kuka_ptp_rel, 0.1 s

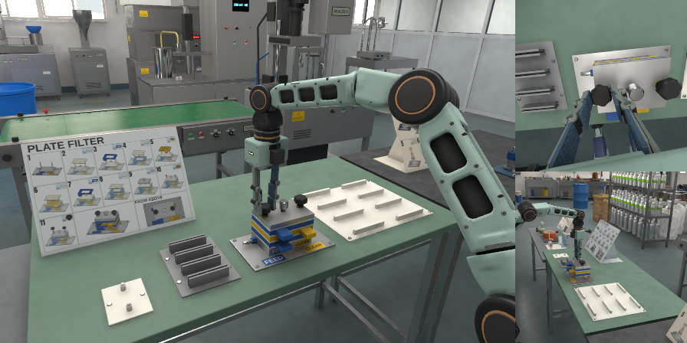R joints 17 42 33 67 -22 77 -170, 627 14 132, 0 0 -100, 8 -100 0, 35. Torso joints 300. Base. Camera -54 510 577, 76 -52 -39, -56 -83 2

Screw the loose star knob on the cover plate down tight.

PTP_REL {A1 -0.39, A2 -0.13, A3 -0.76, A4 -0.03, A5 0.50, A6 -0.09, A7 3.12}
GRIP(29.9)
